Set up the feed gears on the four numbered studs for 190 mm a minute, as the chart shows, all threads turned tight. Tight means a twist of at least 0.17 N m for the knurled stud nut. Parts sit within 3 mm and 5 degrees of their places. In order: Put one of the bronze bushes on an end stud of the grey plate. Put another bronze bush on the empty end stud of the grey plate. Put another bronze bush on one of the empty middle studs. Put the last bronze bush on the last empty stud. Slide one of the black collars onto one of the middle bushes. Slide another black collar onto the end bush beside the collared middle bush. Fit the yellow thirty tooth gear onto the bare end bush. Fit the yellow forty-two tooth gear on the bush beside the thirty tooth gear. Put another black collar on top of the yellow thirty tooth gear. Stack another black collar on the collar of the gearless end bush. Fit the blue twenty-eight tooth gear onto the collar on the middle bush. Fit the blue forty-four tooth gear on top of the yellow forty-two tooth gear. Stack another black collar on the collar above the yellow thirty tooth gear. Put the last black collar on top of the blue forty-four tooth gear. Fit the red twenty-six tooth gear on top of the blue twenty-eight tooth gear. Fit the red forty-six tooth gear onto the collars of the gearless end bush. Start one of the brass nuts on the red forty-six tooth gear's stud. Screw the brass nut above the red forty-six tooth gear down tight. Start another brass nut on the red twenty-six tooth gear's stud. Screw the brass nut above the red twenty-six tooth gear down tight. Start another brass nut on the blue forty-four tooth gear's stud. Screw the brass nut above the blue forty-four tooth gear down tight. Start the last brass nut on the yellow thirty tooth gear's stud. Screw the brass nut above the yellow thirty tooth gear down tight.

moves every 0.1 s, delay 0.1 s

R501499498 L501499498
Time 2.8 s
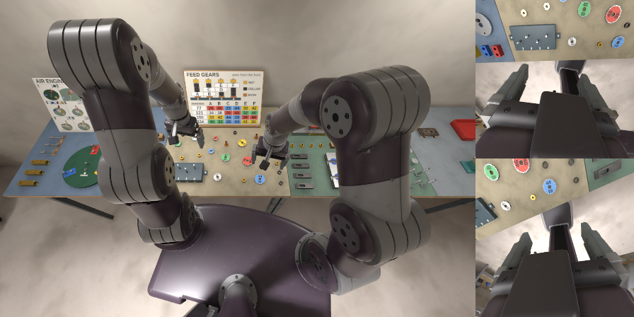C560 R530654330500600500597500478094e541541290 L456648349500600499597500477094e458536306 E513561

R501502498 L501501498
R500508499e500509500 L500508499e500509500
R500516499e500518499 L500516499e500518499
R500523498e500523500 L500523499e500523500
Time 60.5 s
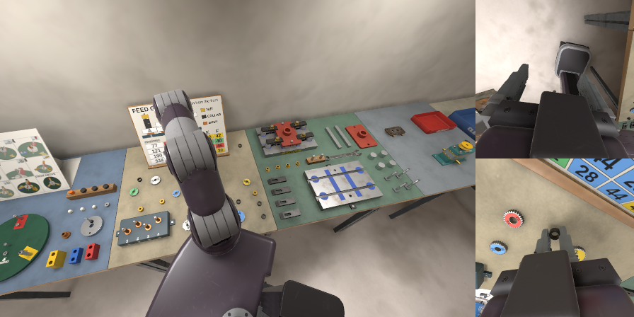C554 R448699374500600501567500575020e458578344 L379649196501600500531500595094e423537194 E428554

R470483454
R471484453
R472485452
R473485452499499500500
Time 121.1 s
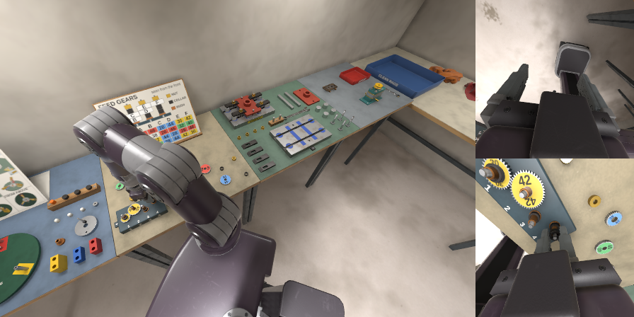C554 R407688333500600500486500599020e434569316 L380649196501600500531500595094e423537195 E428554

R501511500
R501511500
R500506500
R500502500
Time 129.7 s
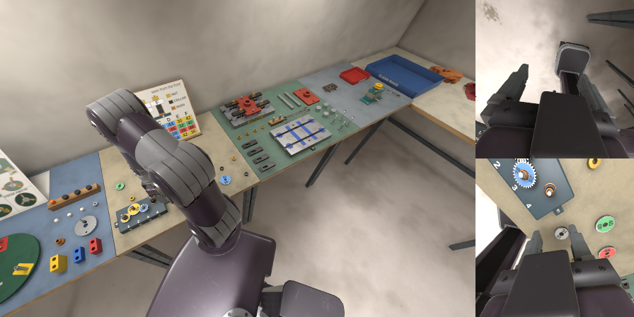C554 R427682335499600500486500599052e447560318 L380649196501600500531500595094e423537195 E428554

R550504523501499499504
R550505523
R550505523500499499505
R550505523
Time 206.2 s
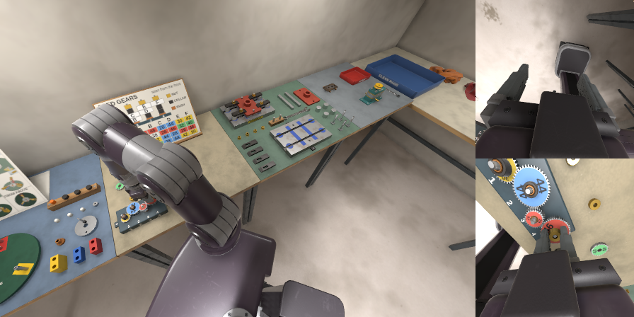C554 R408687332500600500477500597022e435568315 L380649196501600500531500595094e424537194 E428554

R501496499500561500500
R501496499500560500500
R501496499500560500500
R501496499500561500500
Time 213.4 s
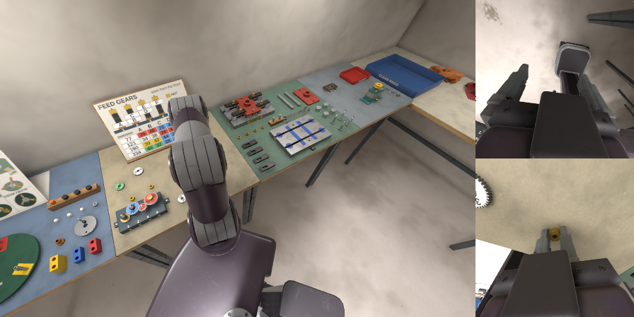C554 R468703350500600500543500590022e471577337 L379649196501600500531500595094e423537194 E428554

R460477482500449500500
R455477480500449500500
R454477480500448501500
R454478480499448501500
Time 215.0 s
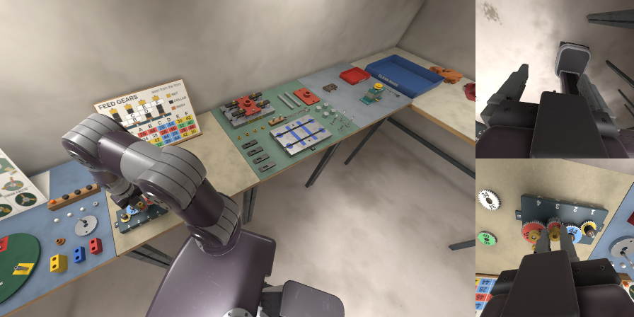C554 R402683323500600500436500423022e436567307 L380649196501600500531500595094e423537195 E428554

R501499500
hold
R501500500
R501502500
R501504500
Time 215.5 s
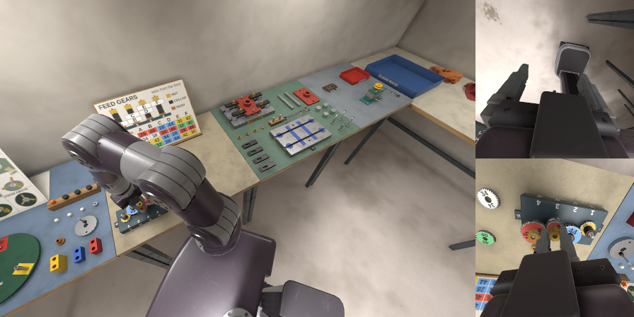C554 R401683323500600500436500423022e435567307 L380649196501600500531500595094e423537195 E428554

R501505500
R501503500
hold
hold
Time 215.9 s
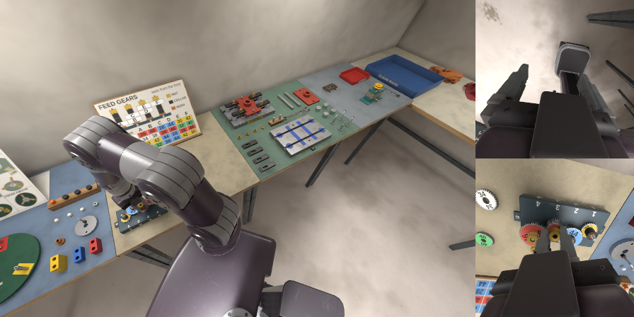C554 R401685323500600500436500423022e434569308 L380649196501600500531500595094e423537195 E428554

R501500500
R501502500500504500500
R501502500500525500500
R501500500500547500500
R500500500500558500500
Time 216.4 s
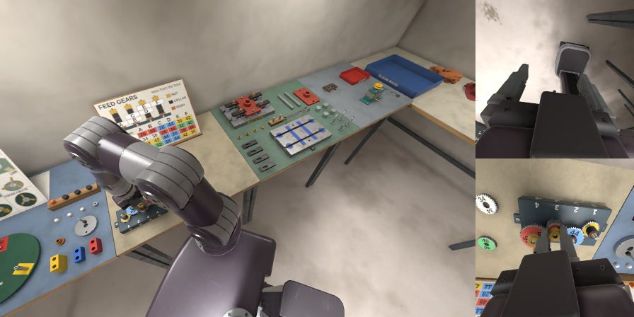C554 R401686323500600500426500433022e434569308 L380649196501600500531500595094e423537195 E428554

R500500500500560500500
R500500500500561500500
R500500500500561500500
R500500500500561500500
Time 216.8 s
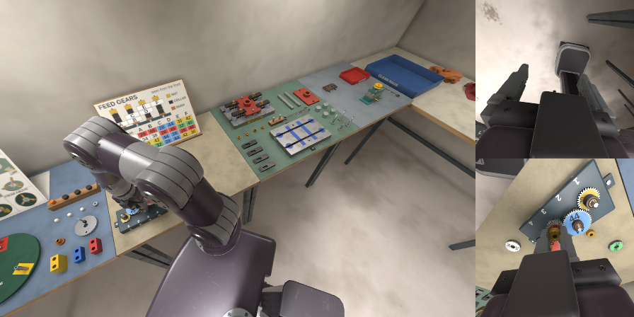C554 R401686324500600500401500512022e434570308 L379649196501600500531500595094e423537195 E428554

R500500500500560500500
R500500500500560500500
R500500500500561500500
R500500500500561501500
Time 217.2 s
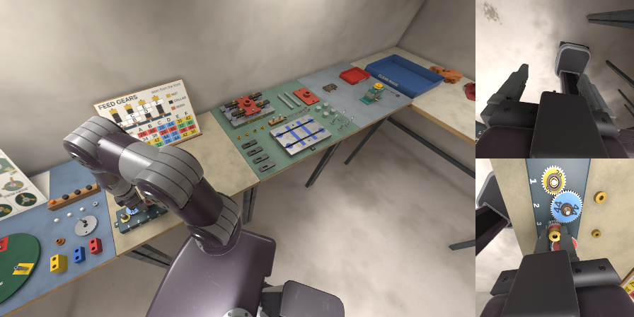C554 R401686324500600500446500584022e433569308 L379649196501600500531500595094e423537195 E428554

R500500500500561501500e503502499 Le500500500
R500500500500561500500
R500500500500561500500
R500500500500560501500
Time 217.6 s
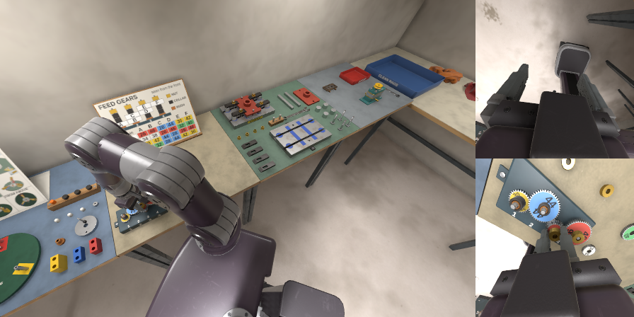C554 R401686324500600500531500595022e434570308 L379649196501600500531500595094e423537195 E428554

R500500500500560501500
R500500500500561500500
R501500500500561500500
R501500500500561501500
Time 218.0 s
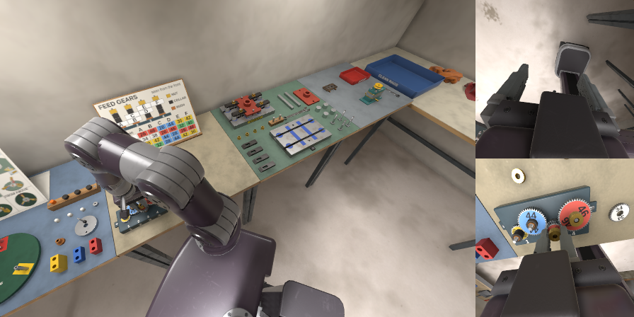C554 R401686324500600500593500537022e434570308 L379649196501600500531500595094e423537195 E428554

R501500500500561501500
R501500500500560500500
R501500500500560500500
R501500500500561500500
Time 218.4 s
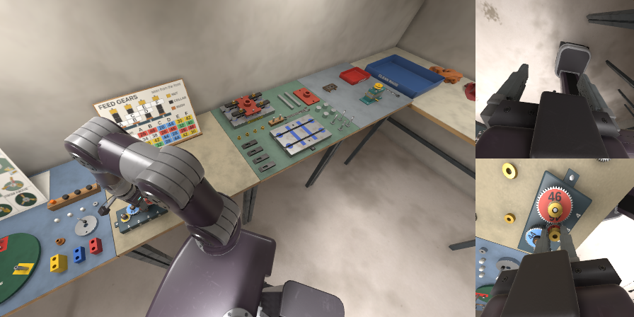C554 R401686324500600500588500452022e434570308 L380649196501600500531500595094e423537195 E428554

R501500500500561500500
R501500500500561500500
R501500500500557500500
R501500500500536500500
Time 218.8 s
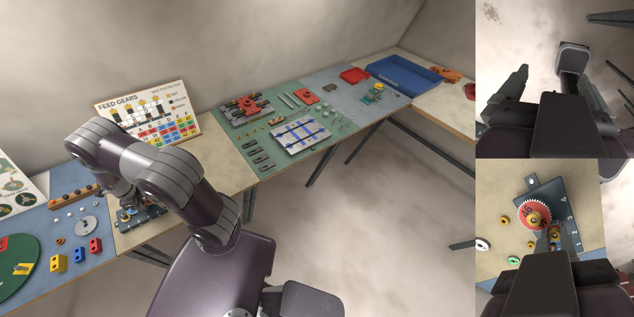C554 R401686324500600500519500402022e434570308 L380649196501600500531500595094e423537195 E428554

R501500500500514500500
hold
hold
R501500500500475500510
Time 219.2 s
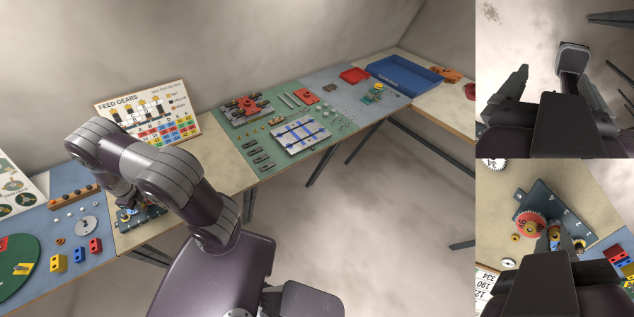C554 R401686324500600500486500401022e434570308 L380649196501600500531500595094e423537195 E428554

R501500500500451500506
R500499500500440500500
R500499500500439500500
R501499500500439500500
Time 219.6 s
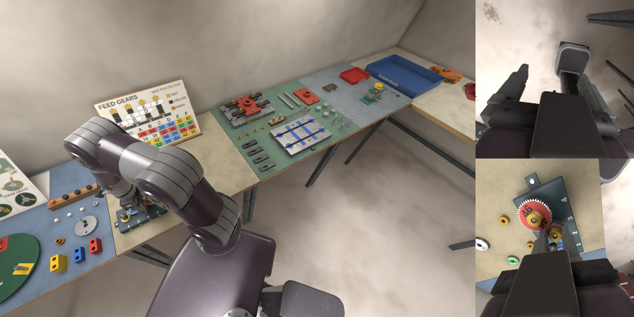C554 R401686324500600500541500409028e434570308 L380649196501600500531500595094e423537195 E428554

R501499500500440501500
R501499500500440501500
R501499500500439500500
R501499500500439500500
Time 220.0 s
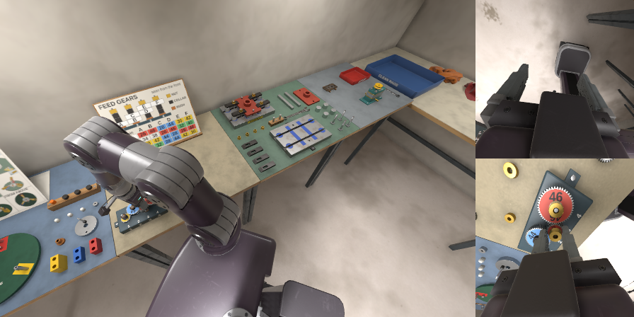C554 R401686324500600500596500473028e434570308 L380649196501600500531500595094e423537195 E428554

R501499500500439500500
R501499500500440500500
R501499499500440500500
R501500499500439500500
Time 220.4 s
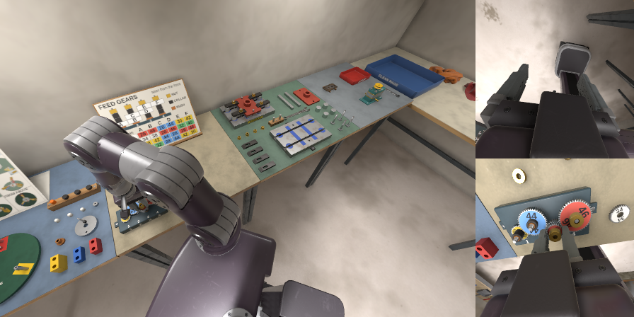C554 R401686324500600500582500557028e434569308 L380649196501600500531500595094e423537195 E428554

R501500500501439500500
R501499500501439500500
R501499500500439500500
R501499500500439500500
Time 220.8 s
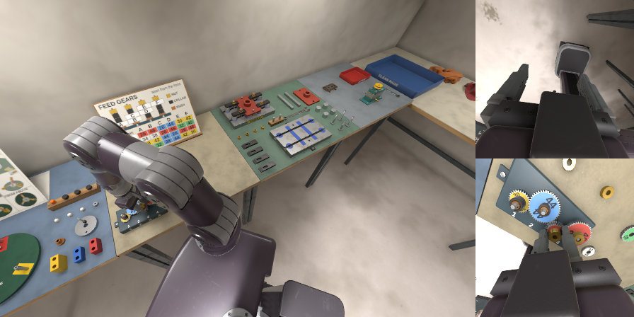C554 R401686324500600500508500600028e434569308 L380649196501600500531500595094e423537195 E428554

R501499500500440500500e503502499 Le499501500
R501499500500440500500
R501499500500439500500
R501499500500439500500
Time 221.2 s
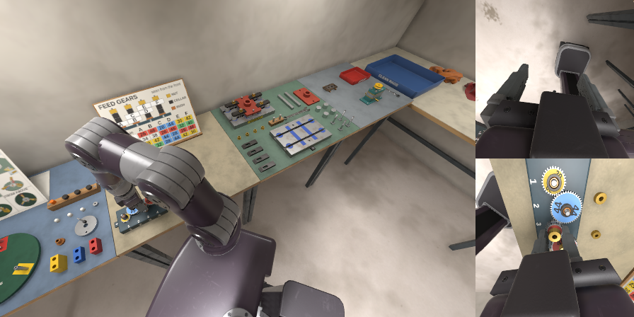C554 R401686324500600500428500570028e434570308 L380649196501600500531500595094e423537195 E428554

R501499500500440500500
R501499500500440501500
R501499499500439501500
R501499499500439500500
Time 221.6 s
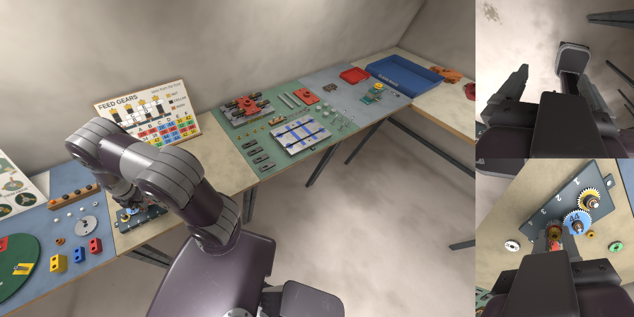C554 R401686324500600500401500489028e434570308 L380649196501600500531500595094e423537195 E428554

R501499500501447500472
R501500500500488501500
R501500500500533501500
R501500500500556500500
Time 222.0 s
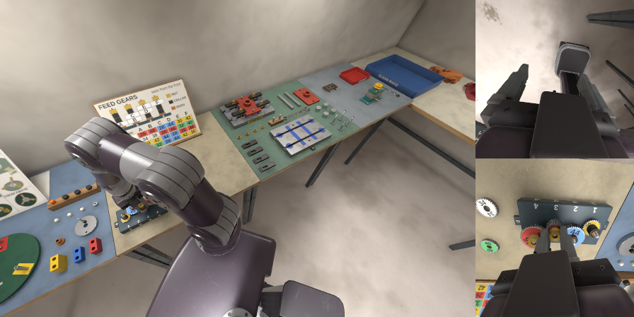C554 R401686324500600500428500431022e434570308 L380649196501600500531500595094e423537195 E428554

R501500500500561500500
R501500500500561500500
R500500500500561500500
R500500500500561500500
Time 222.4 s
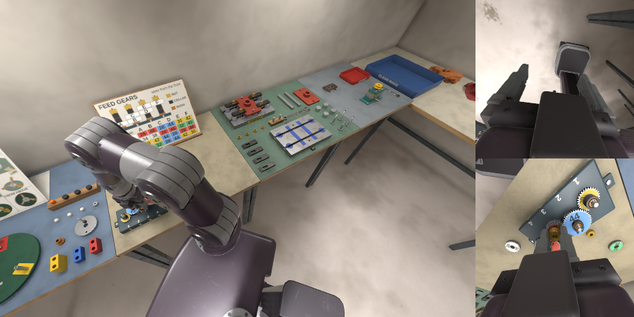C554 R401686324500600500401500512022e434570308 L380649196501600500531500595094e423537195 E428554

R500500500500561500500
R500500500499560500500
R500500500499560500500
R500500500500561500500
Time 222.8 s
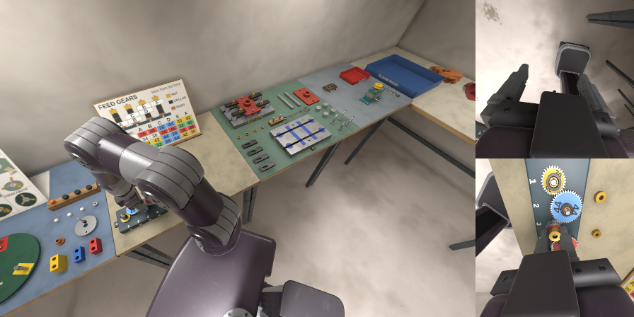C554 R401686324500600500446500584022e434570308 L379649196501600500531500595094e423537195 E428554

R500500500500561500500
R500500500500561501500
R500500500500561501500
R500500500500561500500
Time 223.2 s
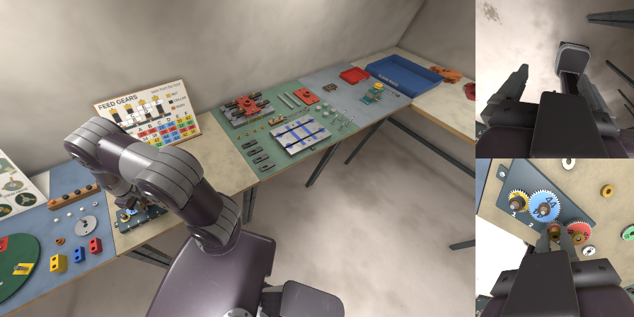C554 R401686324500600500520500598022e434570308 L379649196501600500531500595094e423537195 E428554

R500500500500560500500
R500500500500560501500
R500500500500561501500
R500500500500561500500
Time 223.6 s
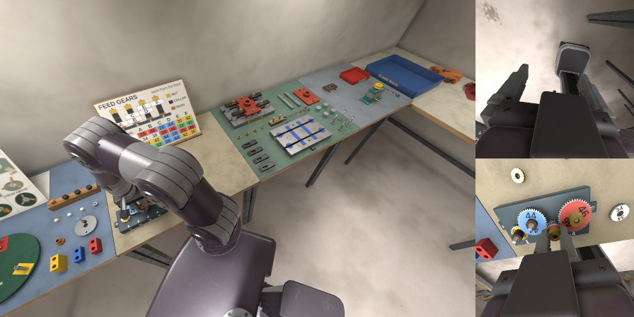C554 R401686324500600500593500537022e433570308 L379649196501600500531500595094e423537195 E428554

R500500500500561500500
R500500500500561501500
R501500500500561501500
R501500500500561500500e503502499 Le500499500
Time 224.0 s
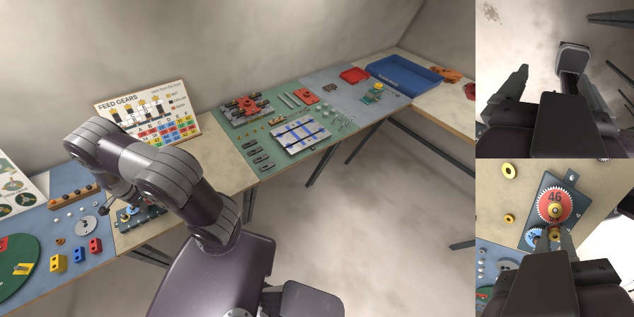C554 R401686324500600500592500462022e433570308 L379649196501600500531500595094e423537195 E428554

R501500500500561500500
R501500500500560500500
R501500500500556500500
R501500500500536500500
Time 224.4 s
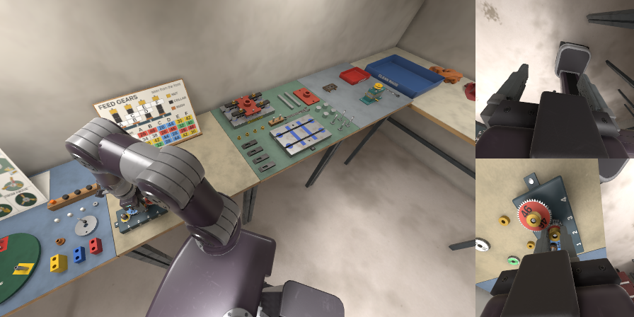C554 R401687324500600500519500402022e434570308 L380649196501600500531500595094e423537195 E428554

R501500500500514500500
hold
hold
R501500500500476500510
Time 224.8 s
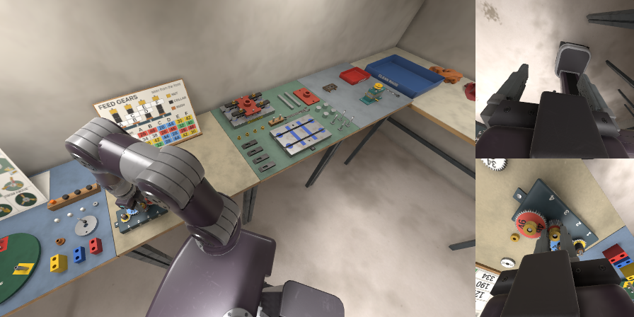C554 R401687324500600500487500401022e434570308 L380649196501600500531500595094e423537195 E428554

R501500500500451500506
R501500500500440500500
R501500500500439500500
R501500500500439500500
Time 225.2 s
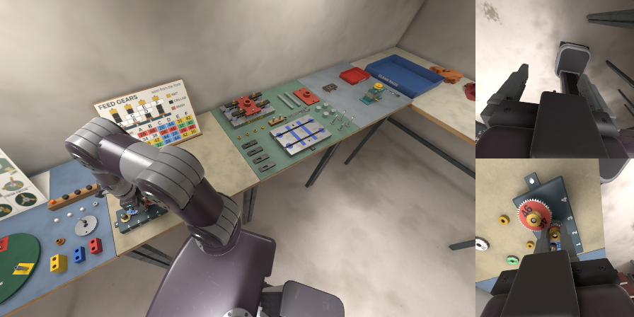C554 R401687324500600500541500409022e434570308 L380649196501600500531500595094e423537195 E428554

R501500500500439500500
R500500500500440501500
R501499500500440501500
R501499500500439500500
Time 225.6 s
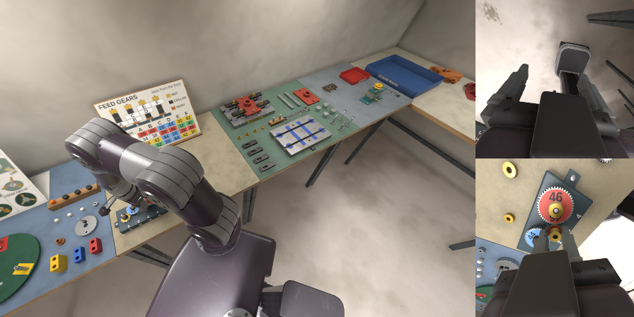C554 R401687323500600500596500474028e434570308 L380649196501600500531500595094e423537195 E428554

R501499500500439500500
R501499500500439500500
R501500500501440500500
R501500500501440500500
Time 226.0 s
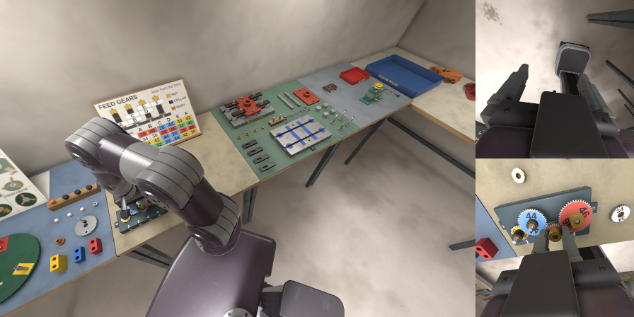C554 R401687324500600500582500558028e434570308 L380649196501600500531500595094e423537195 E428554

R501499499500439500500
R501499500500439500500
R501499500500439500500
R501499500500440500500
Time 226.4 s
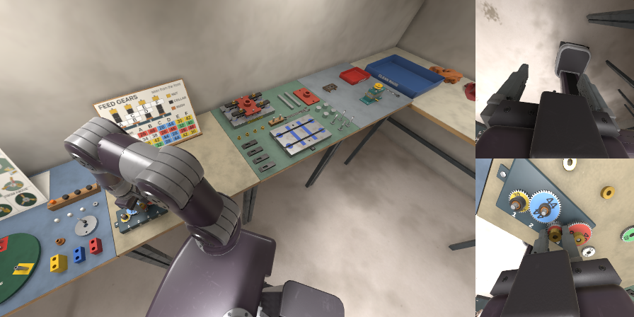C554 R401687324500600500508500600028e434570308 L380649196501600500531500595094e423537195 E428554

R501499500500440500500
R501499500500439500500
R501499500500439500500
R501499500500439500500
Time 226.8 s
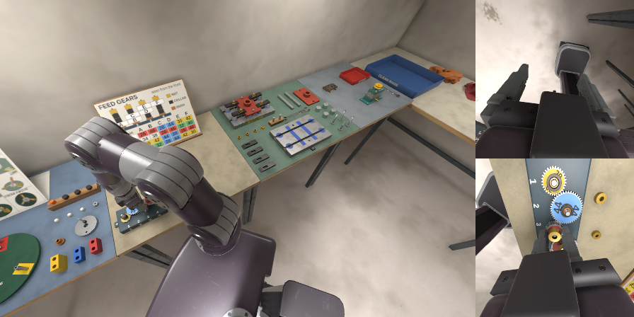C554 R401687324500600500428500570028e434570308 L380649196501600500531500595094e423537195 E428554

R501499500500439501500
R501499500500440501500
R501500500501440500500
R501500499501439500500
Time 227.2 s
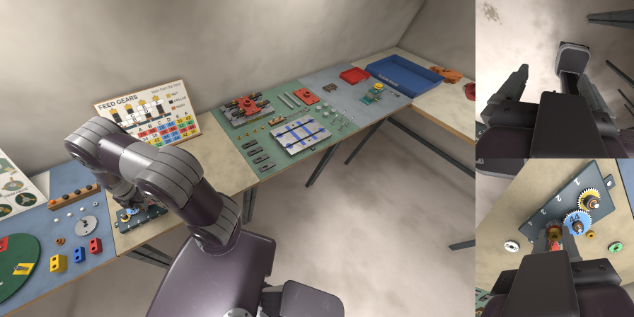C554 R401687324500600499401500489028e434570308 L380649196501600500531500595094e423537195 E428554

R501499499500447500472
R501499500500488501500
R501499500500533501500
R501499500500556500500
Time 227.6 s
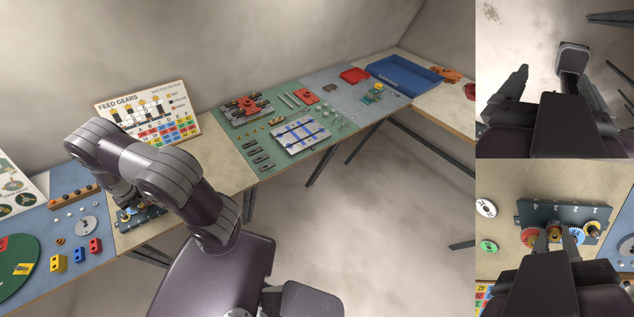C554 R401687324500600500425500434028e434570308 L380649196501600500531500595094e423537195 E428554

R501499500500560500500
R500499500500561500500
R500499500499561500500
R500500500500561500500
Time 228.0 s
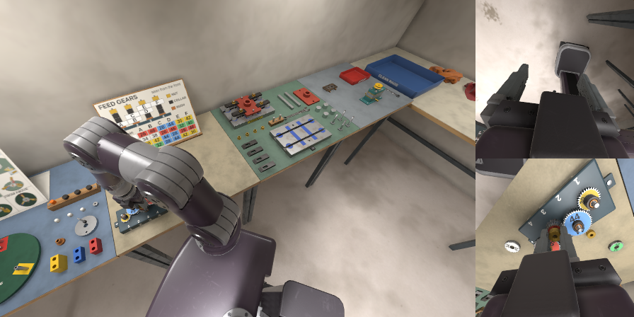C554 R401687324500600500401500512022e434570308 L380649196501600500531500595094e423537195 E428554

R500500500500561500500
R500500500500560500500e503502499 Le500500499
R500500500500560500500
R500500500500561501500
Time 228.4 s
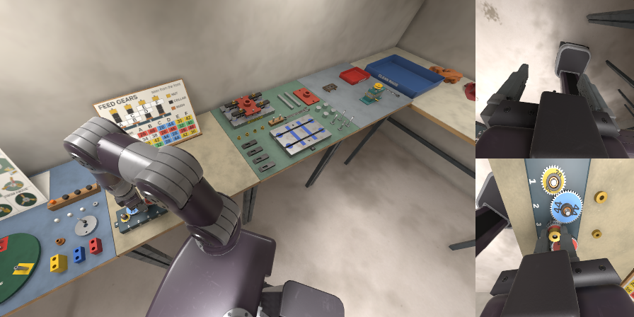C554 R401687324500600500437500578022e434570308 L379649196501600500531500595094e423537195 E428554

R500500500500561501500
R500500500500561500500
R500500500500561500500
R500500500500560501500
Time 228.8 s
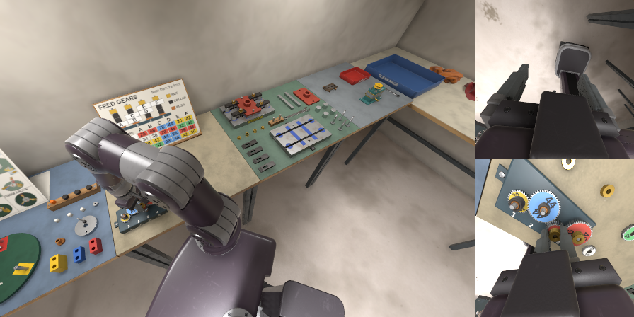C554 R401687324501600500531500595022e434570308 L379649196501600500531500595094e423537195 E428554

R500500500500560501500
R500500500500561501500
R500500500500561501500
R500500500500561500500
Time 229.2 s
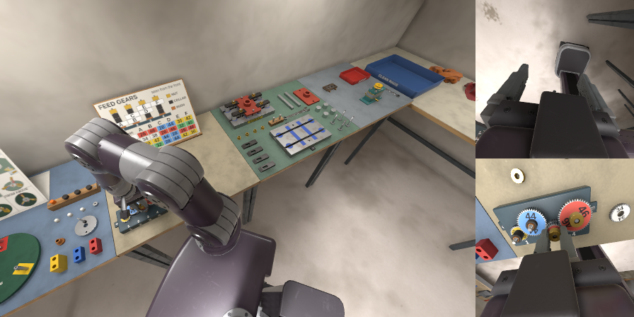C554 R401687324500600500593500537022e434570308 L379649196501600500531500595094e423537195 E428554

R500500500500561500500
R500500500500560501500
R500500500500560501500
R500500500500561500500
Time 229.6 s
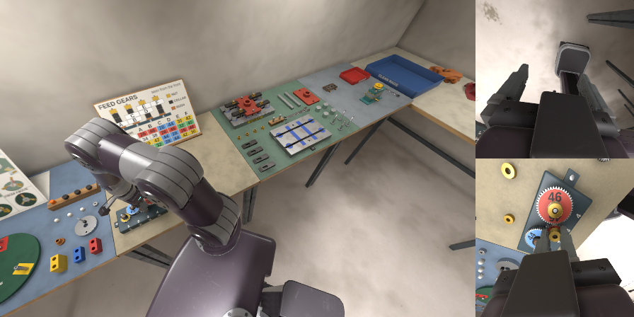C554 R401687324500600500588500452022e433570308 L379649196501600500531500595094e423537195 E428554

R501500500500561500500
R501500500500561500500
R501500500500557500500
R501500500500536500500
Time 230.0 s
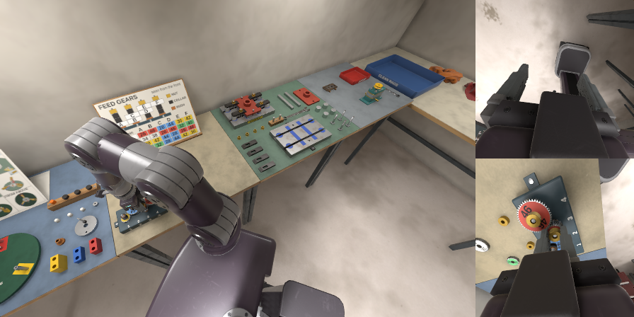C554 R401687324500600500519500402022e434570308 L379649196501600500531500595094e423537195 E428554

R501499500500514500500
hold
hold
R501499500500475500510
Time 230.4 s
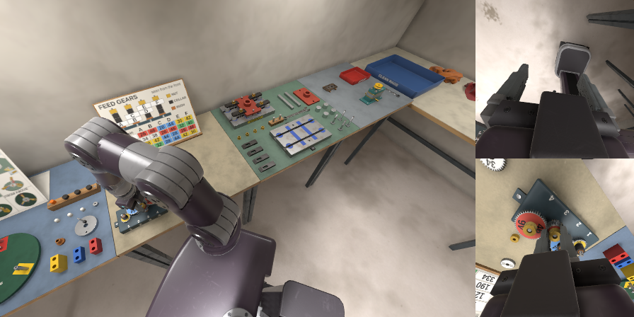C554 R401687324500600500486500401022e434570308 L380649196501600500531500595094e423537195 E428554

R501499500500451500506
R501499500500440500500
R501500500500439500500
R501500500500439501500
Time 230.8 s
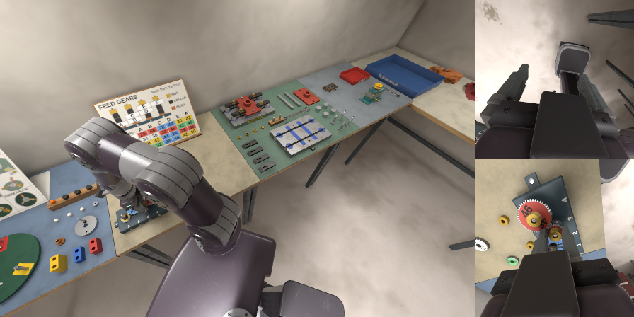C554 R401687324500600500541500409028e434570308 L380649196501600500531500595094e423537195 E428554

R501499500500440501500
R501499500500440500500
R501499499500439500500
R501499499500439500500
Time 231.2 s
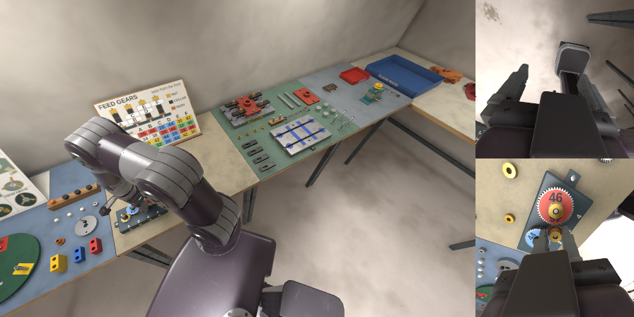C554 R401687324500600500596500473028e434570308 L380649196501600500531500595094e423537195 E428554

R501499500500439500500
R501499500500439500500
R501499500500440500500
R501499500500440500500
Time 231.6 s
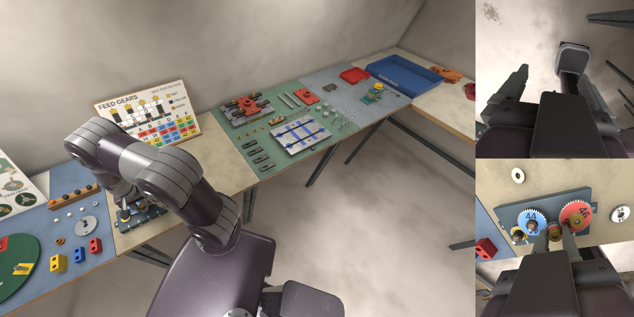C554 R401687324500600500588500548028e434570308 L380649196501600500531500595094e423537195 E428554

R501500500500439500500
R501500500500439500500
R501499500500439501500
R501499500500440501500
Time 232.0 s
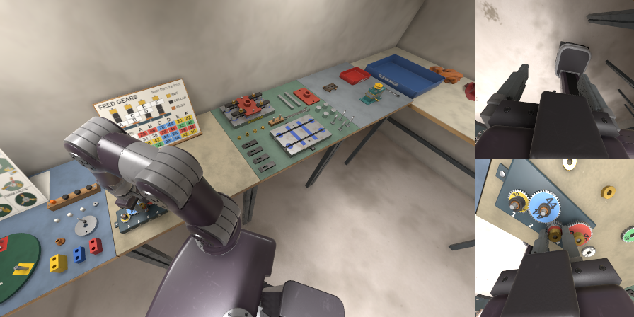C554 R401687324500600500508500600028e433570308 L380649196501600500531500595094e423537195 E428554

R501499500501440500500
R501499500501439500500
R501499499500439500500
R501499499500439500500
